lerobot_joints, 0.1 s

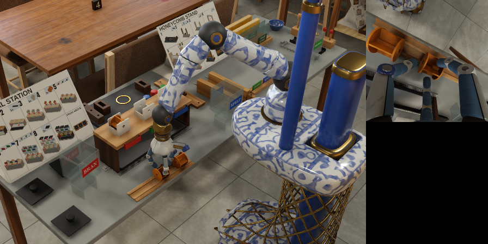R joints -47 52 18 99 -28 33 -6, 300 413 59, 1 0 -100, 5 100 0, 46, tips 0 -31 147, 27 15 146, -27 15 146. Torso joints 586. Base. Camera -670 1358 1342, 53 -58 -62, -73 -68 1
{"j1.pos": -46.6, "j2.pos": 52.2, "j3.pos": 18.0, "j4.pos": 99.4, "j5.pos": -27.7, "j6.pos": 32.8, "j7.pos": -5.6, "grip.pos": 32, "thumb_x.pos": 0.0, "thumb_y.pos": -30.9, "thumb_z.pos": 146.6, "index_x.pos": 26.9, "index_y.pos": 15.4, "index_z.pos": 146.4, "middle_x.pos": -26.6, "middle_y.pos": 15.0, "middle_z.pos": 146.4, "t1.pos": 586.1, "forward.pos": 0.0, "left.pos": 0.0, "turn_left.pos": 0.0}

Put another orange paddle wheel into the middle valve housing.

{"j1.pos": -46.8, "j2.pos": 52.5, "j3.pos": 17.6, "j4.pos": 99.5, "j5.pos": -27.9, "j6.pos": 32.1, "j7.pos": -5.3, "grip.pos": 32, "thumb_x.pos": 0.0, "thumb_y.pos": -30.6, "thumb_z.pos": 146.7, "index_x.pos": 27.5, "index_y.pos": 15.3, "index_z.pos": 146.4, "middle_x.pos": -26.9, "middle_y.pos": 14.8, "middle_z.pos": 146.3, "t1.pos": 586.1, "forward.pos": 0.0, "left.pos": 0.0, "turn_left.pos": 0.0}
